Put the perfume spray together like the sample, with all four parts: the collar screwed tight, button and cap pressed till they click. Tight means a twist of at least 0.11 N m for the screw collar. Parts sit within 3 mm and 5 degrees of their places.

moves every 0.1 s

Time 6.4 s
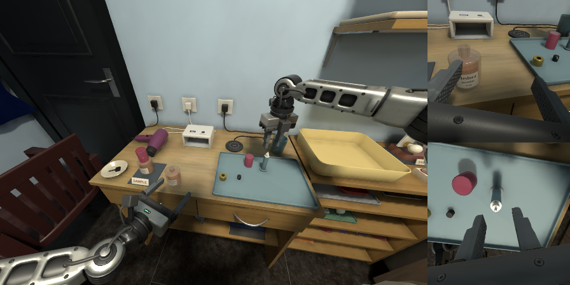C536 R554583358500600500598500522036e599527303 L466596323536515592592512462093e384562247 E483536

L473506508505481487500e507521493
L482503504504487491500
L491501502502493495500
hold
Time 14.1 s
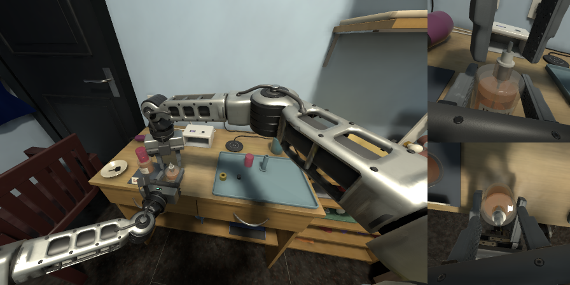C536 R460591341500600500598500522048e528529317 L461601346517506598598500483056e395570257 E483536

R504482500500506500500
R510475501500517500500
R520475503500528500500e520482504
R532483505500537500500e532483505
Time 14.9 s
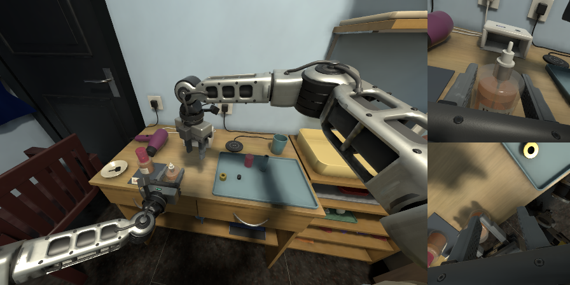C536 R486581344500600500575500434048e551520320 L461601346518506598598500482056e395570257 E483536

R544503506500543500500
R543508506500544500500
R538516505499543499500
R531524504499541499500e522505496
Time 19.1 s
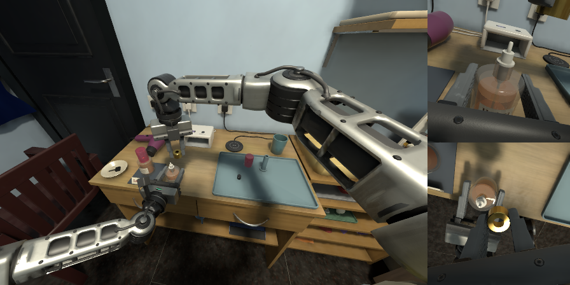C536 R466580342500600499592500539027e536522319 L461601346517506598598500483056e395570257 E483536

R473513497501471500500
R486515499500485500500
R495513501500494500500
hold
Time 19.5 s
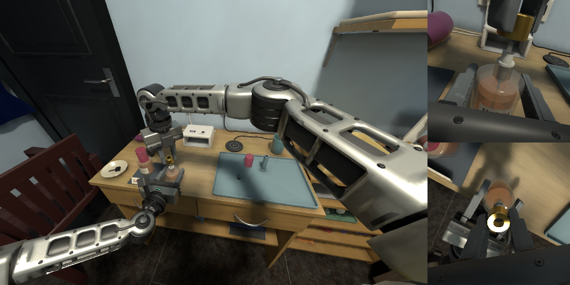C536 R460585341500600500581500558027e528526317 L461601346517506598598500483056e395570257 E483536

hold
hold
hold
R501505500
R501510499
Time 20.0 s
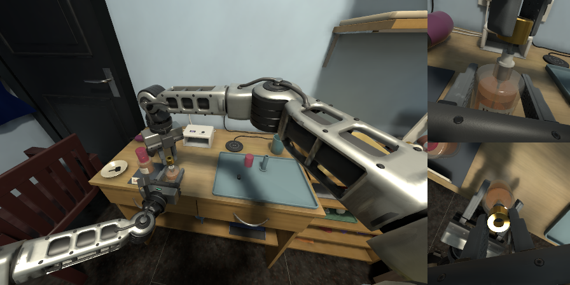C536 R460586341500600500582500558027e528526317 L461601346517506598598500483056e395570257 E483536

R501512499
R500511500
R500510501
R500508500
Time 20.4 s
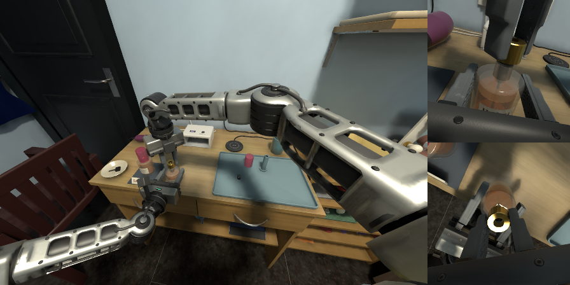C536 R460591341500600500582500558027e528529317 L461601346517506598598500483056e395570257 E483536

R500507500
R500506500
hold
R500501500
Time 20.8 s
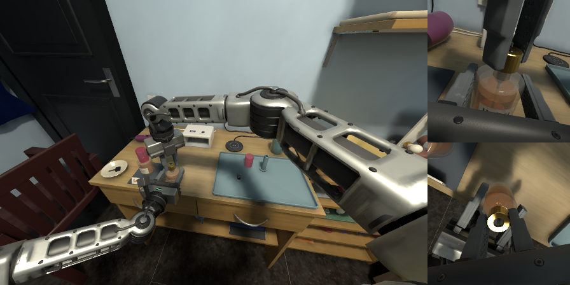C536 R460593341500600500582500558027e528530317 L461601346517506598598500483056e395570257 E483536

hold
hold
R500500500500523500500e499497500
R500501500500546500500
R500501500500555500500
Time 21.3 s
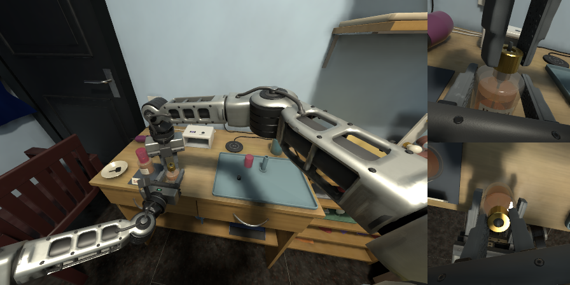C537 R461593336500600500598500520027e529528314 L462600342516506599599500484056e398569251 E483536

R500501500500555500500
R500500501500555500500
R500501501500556500500e500495499
R500501501500556500500
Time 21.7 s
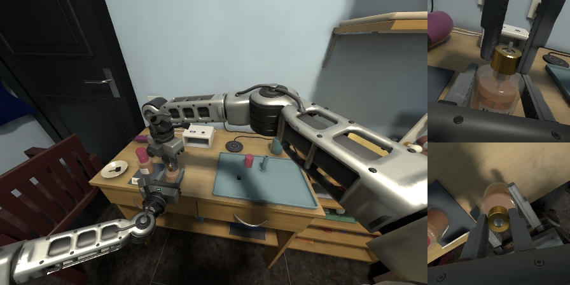C537 R461593337500600500587500451027e529527314 L462600342516506599599500484056e398569251 E483536

R500501501500556500500
R500501501500556500500
R500501501500556500500
R500501501500555500500
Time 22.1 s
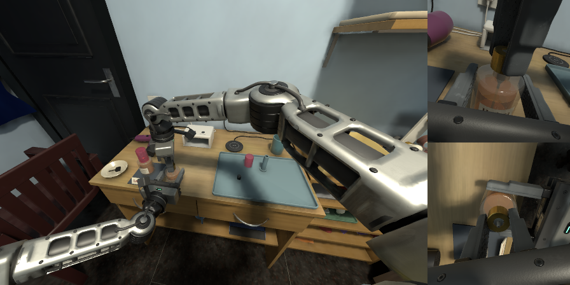C536 R460594341500600500511500401027e527527317 L461601346518506598598500482056e395570257 E483536

R500501501500555500500
R500501501500556499500
R500501501500556499500
R500501501500556500500e497494499
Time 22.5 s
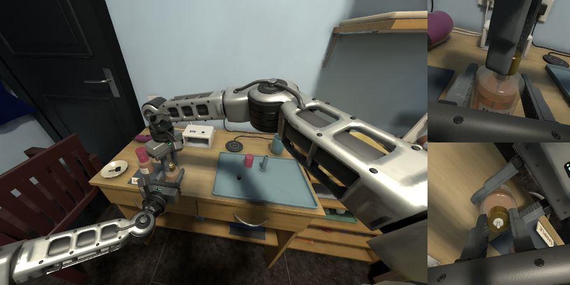C536 R460594341500600500443500418027e527526317 L461601346518506598598500482056e395570257 E483536

R500501501500556500500
R500501500500556500500
R500501500500556500500
R500501500500555500500
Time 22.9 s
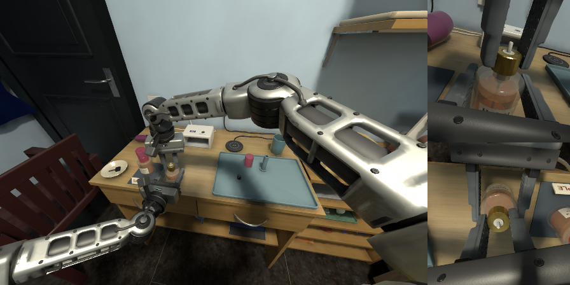C536 R460594341500600500400500496027e526523316 L461601346518506598598500482056e395570257 E483536

R500501500500555500500
R500501500500556500500
R500501500500556500500
R500501500500556500500
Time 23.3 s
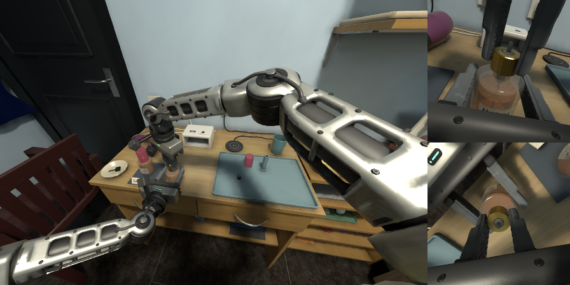C536 R460594341500600500429500571027e526521316 L461601346518506598598500482056e395570257 E483536

R500501500500556500500e495491497
R500501500500556500500
R500501500500552500500
R500501500500532500500
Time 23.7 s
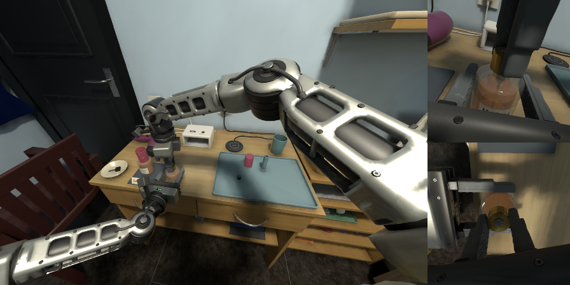C536 R460594341500600500498500600027e524518315 L461601346518506598598500482056e395570257 E483536

R500500500500512500500
hold
hold
R500500500500496500510
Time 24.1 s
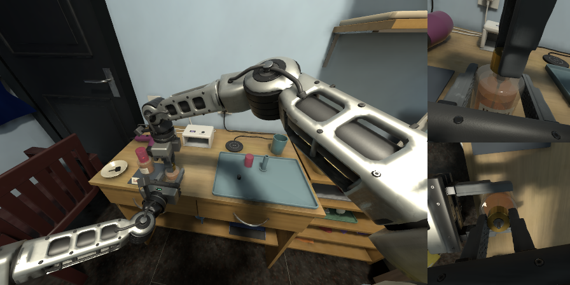C536 R460594341500600500502500600027e524518315 L461601346518506598598500482056e395570257 E483536

R500500500500489500500
R500500501500472500500
R500500501500455500500
R500501501500447500500
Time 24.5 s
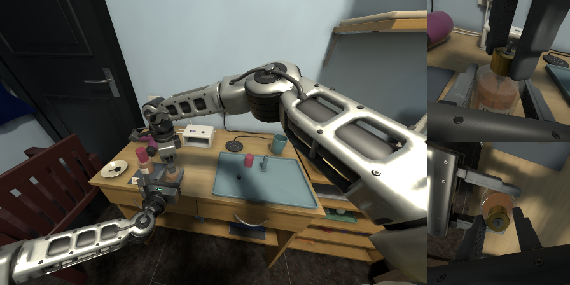C536 R461594341500600500455500589037e525519315 L461601346518506598598500482056e395570257 E483536

R500501500500445500500
R500500500500445500500
R500500500500445500500
R499500500500445500500
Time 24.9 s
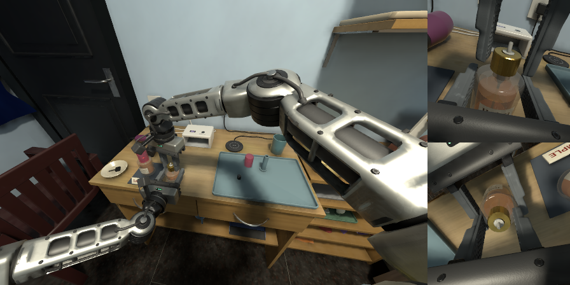C536 R460594341500600500408500538037e526522316 L461601346518506598598500482056e395570257 E483536

R500500501500445500500
R500500500500445500500
R500500500500445500500
R499500500500445500500
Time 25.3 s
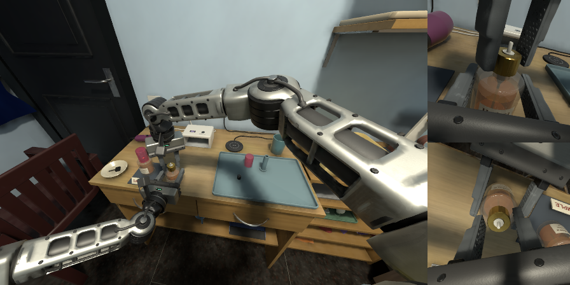C536 R460594341500600500413500450037e527524317 L461601346518506598598500482056e395570257 E483536

R500500500500445500500
R500500500500445500500
R500500500500445500500
R500500500500445500500
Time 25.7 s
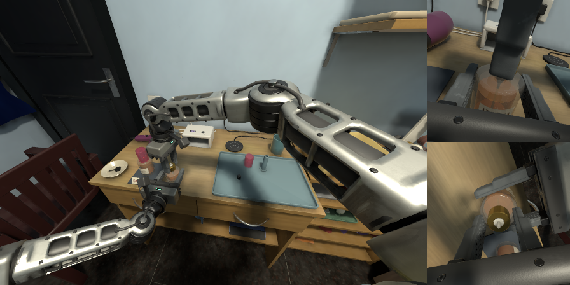C536 R460594341500600500477500403037e527526317 L461601346517506598598500482056e395570257 E483536

R500501500500445500500
R499501500500445500500
R500500500500445500500e501500500 L500502500
R500500500500445500500
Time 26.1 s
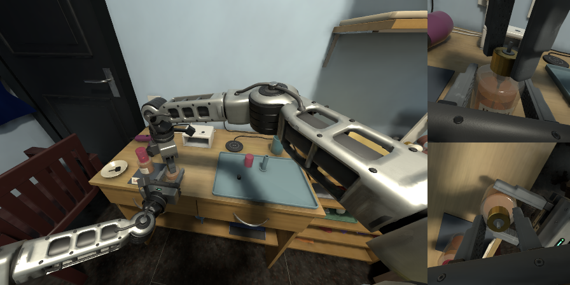C536 R460594341500600500555500416037e527527317 L461601346517506598598500483056e395570257 E483536

R500500501500445500500
R500500501500445500500
R500500500500445500500
R500500500500445500500
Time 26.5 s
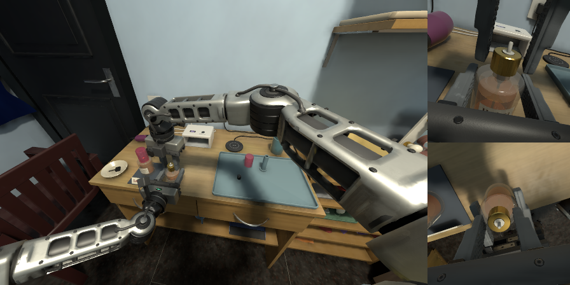C536 R460594341500600500598500482037e528529317 L461601346517506598598500483056e395570257 E483536

R500500500500445500500
R500500500500445500500
R500501500500445499500
R500500500500445499500
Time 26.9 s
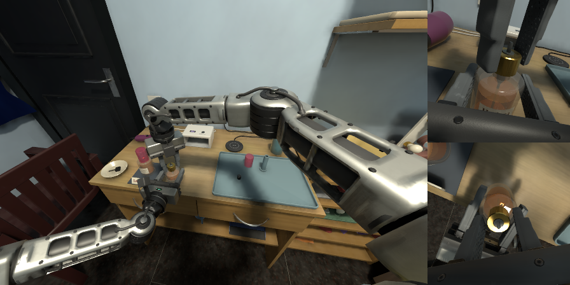C536 R460594341500600500581500559037e528530318 L461601346517506598598500483056e395570257 E483536

R500500500500449500500
R500500500500468500500
R500500501500488500500
hold
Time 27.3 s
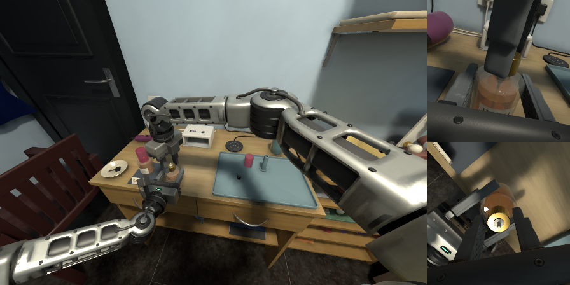C536 R460594341500600500552500586037e528531318 L461601346517506598598500483056e395570257 E483536

hold
R500501500500504500485
R500501500500511500500
R500501500500528500500
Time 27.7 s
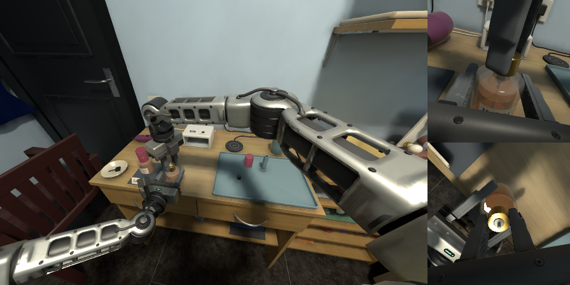C536 R460594341500600500562500579027e528531318 L461601346517506598598500483056e395570257 E483536

R500501500500545500500e500494499
R500501500500553500500
R500501500499555500493
R500501500499555500500
